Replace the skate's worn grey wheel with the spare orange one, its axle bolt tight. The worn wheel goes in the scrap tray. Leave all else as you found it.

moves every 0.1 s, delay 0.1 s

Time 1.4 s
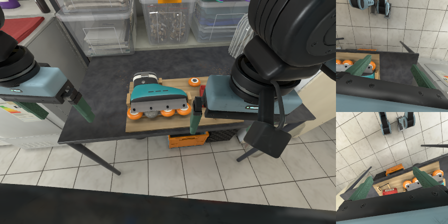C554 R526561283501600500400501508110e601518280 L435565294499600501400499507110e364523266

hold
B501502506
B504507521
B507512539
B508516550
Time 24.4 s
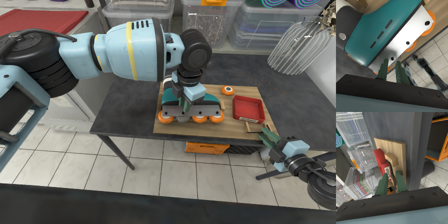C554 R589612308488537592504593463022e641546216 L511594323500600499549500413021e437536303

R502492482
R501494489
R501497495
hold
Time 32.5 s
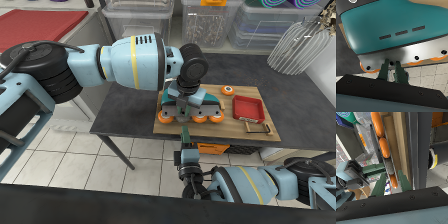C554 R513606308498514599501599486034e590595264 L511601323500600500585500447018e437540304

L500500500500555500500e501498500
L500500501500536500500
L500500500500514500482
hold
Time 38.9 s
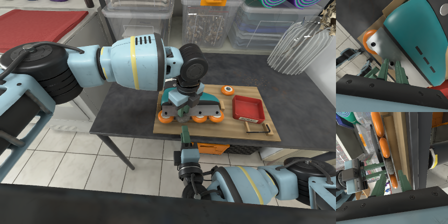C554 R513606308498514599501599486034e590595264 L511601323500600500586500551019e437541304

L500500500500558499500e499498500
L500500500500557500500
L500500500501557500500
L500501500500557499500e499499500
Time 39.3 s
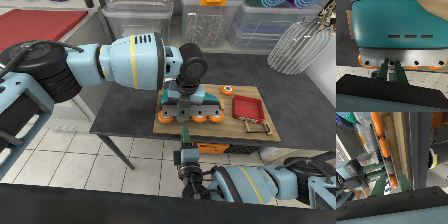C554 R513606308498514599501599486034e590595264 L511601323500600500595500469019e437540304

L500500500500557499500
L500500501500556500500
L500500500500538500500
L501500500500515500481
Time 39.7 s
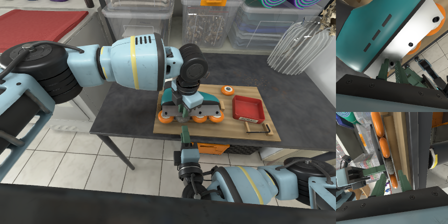C554 R513607308498514599501599486034e590595264 L511602323500600500542500409019e437541304

L500500500
L500500500500500500500
hold
L500500500500498500500
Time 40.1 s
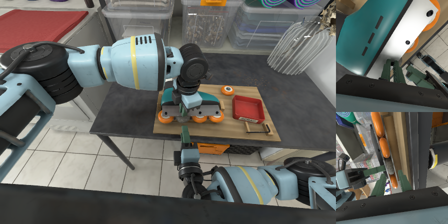C554 R513607308498514599501599486034e590595264 L511602323500600500536500407009e437541304

L500500500500481500500e499497500
L500500500500459500500
L500500500500446500500
L500500500500443500500e499499500
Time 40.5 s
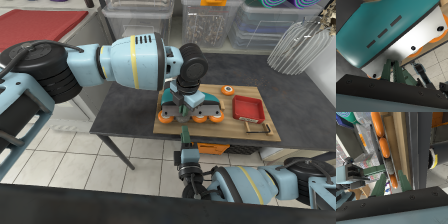C554 R513606308498514599501599486034e590595264 L511601323500600500570500429009e437540304

L500500500500443500500
L500500499500443501500
L500500499499443501500e501499500
L500500499499443500500
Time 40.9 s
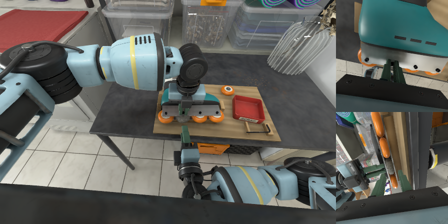C554 R513606308498514599501599486034e590595264 L511601323500600500600500506009e437541304

L500500499500443500500
L500500500500442500500e500499500
L500500500499442500500
L500500500499443500500
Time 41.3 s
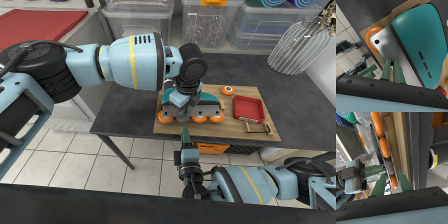C554 R513606308498514599501599486034e590595264 L511601323500600500560500580009e436540304

L501500500500443501500e502500500
L501500500500443501500
L501500500500443500500e500499500
L501501500500443500500
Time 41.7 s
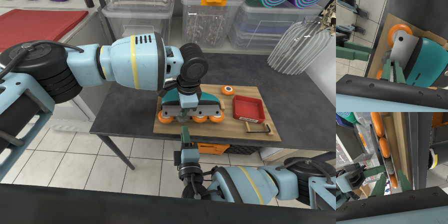C554 R513606308498514599501599486034e590595264 L511601323499600500480500598009e437540304

L501501500500443500500e501499500
L500501500500443500500
L500501500500443500500
L500501500500443500500e499500500
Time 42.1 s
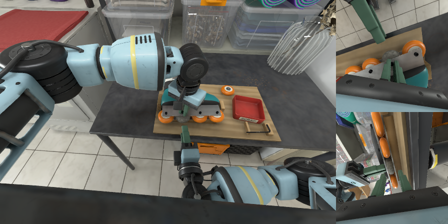C554 R513606308498514599501599486034e590595264 L511601323500600500413500549009e437540304

L500501500500443500500
L500501501500443500500
L500501501500442500500e500500500
L500501500500442500500
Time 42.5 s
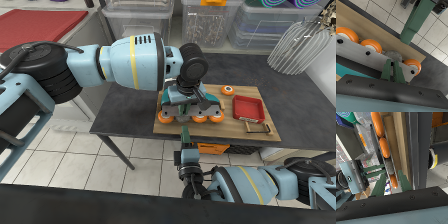C554 R513606308498514599501599486034e590595264 L511601323500600500406500466009e437541304

L500501500500443500500
L500501500499443500500e500500500
L500501500499443500500
L500501500500456501500
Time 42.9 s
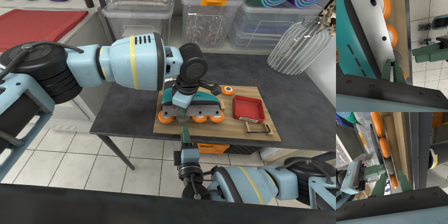C554 R513606308498514599501599486034e590595264 L512601323500600500464500407009e437541304

L500501500500478500500
L500501500500494500500
hold
hold
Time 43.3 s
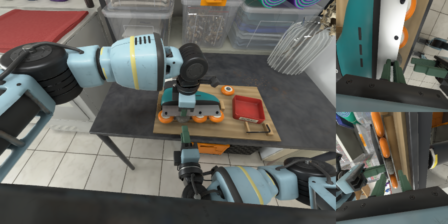C554 R513606308498514599501599486034e590595264 L512601323500600500494500400009e437541304

L500501500500501500510
L500501500500501500509
hold
hold
L500500500500513500500
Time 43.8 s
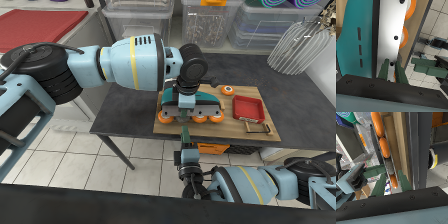C554 R513606308498514599501599486034e590595264 L512601323500600500493500400018e437541304

L500500500500535500500e500497500
L500500500500551500500
L500500500500557500500
L500500500500557500500e500499500
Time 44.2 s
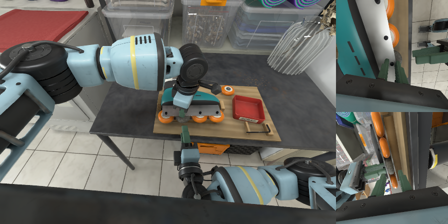C554 R513606308498514599501599486034e590595264 L511601323500600500460500408018e437541304

L500500500500557499500
L500500500500557499500
L500500500500557500500e501498500
L500500500500557500500
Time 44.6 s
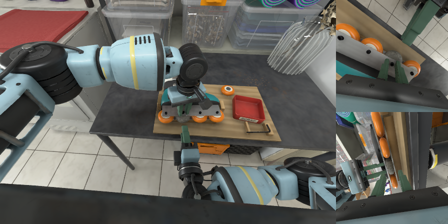C554 R513606308498514599501599486034e590595264 L511601323500600500405500470018e436541304

L500500501500557500500
L500500501500557500500e501499500
L500500500500558499500
L500500500500558499500
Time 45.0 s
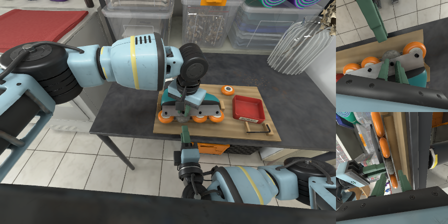C554 R513606308498514599501599486034e590595264 L511601323500600500421500561018e437540304

L500500500501557500500e501498500
L500500500501557500500
L500500500500557500500
L500500500500557500500e500499500
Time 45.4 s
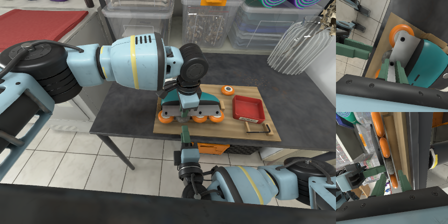C554 R513606308498514599501599486034e590595264 L511601323500600500495500600018e437540304

L500500500500557499500
L500500500500557499500
L500500500500557500500e501498500
L500500500501557500500
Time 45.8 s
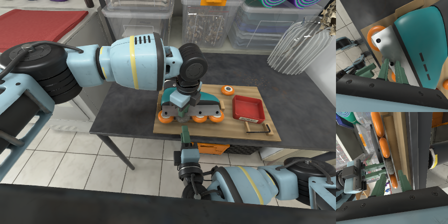C554 R513606308498514599501599486034e590595264 L511601323500600500572500570018e437541304

L500500500501558500500
L500500500500557500500e501499500
L500500500500557500500
L500500500500557499500
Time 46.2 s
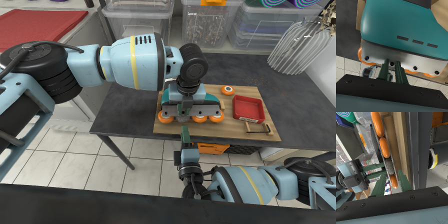C554 R513606308498514599501599486034e590595264 L511601323500600500600500491018e437540304

L500500500500557499500e499499500
L500500500500557500500
L500500500500550500500
L500500500500529500500
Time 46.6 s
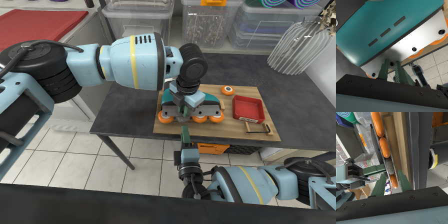C554 R513606308498514599501599486034e590595264 L511601323500600500559500419018e437540304

L500500500500509500482
L500500500500501500500
hold
hold
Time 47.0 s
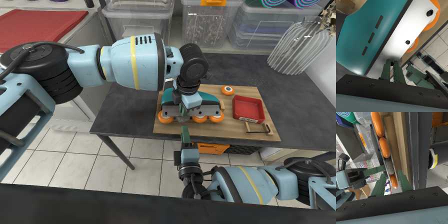C554 R513607308498514599501599486034e590595264 L511601323500600500536500407009e437541304

L500500500500493500500
L500500500500472500500e499497500
L500500500500452500500
L500500500500444500500
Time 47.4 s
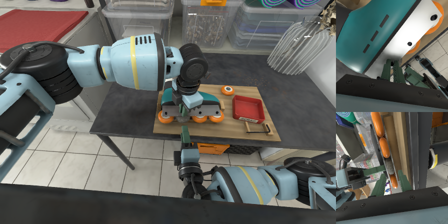C554 R513607308498514599501599486034e590595264 L511601323500600500545500411009e437540304

L500500500500443500500e500499500
L500500500500443500500
L500500500500443501500
L500500500499443501500e501499500
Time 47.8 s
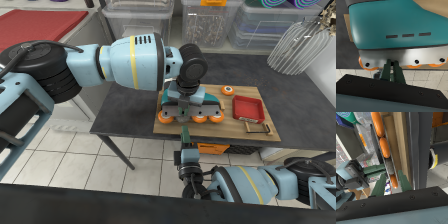C554 R513607308498514599501599486034e590595264 L511602323500600500599500483009e437540304

L500500500499442500500
L500500500500442500500
L500500500500443500500e500499500
L500500500500443500500
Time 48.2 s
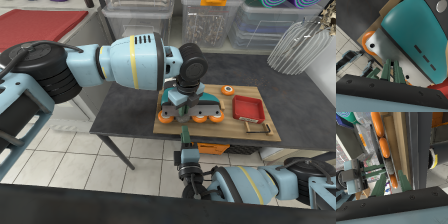C554 R513606308498514599501599486034e590595264 L511601323500600500577500564009e437541304

L500501500500443501500
L500501500499443501500e501499500
L500501500499443500500
L500501500500443500500
